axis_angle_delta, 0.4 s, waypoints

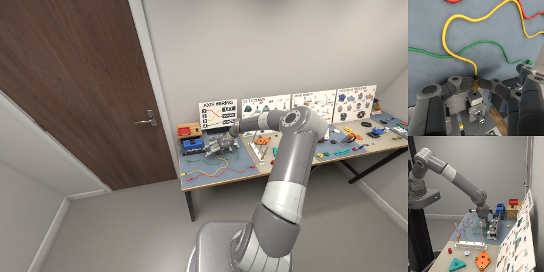R 630 68 870, -5 44 -90, -20 88 44, 5, tips 0 -16 158, 30 95 176, 0 13 160, -30 95 176. Camera 22 157 1654, 71 0 -71, 1 -100 0

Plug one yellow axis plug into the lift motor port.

position: 0.3 0.0 0.0; rotation: -0.21 -0.74 -0.64 0.2; gripper: 0.0; thumb: 0.0 1.4 -0.8; index: 0.0 0.1 -0.1; middle: 0.0 -2.2 -1.5; ring: 0.0 0.0 -0.1
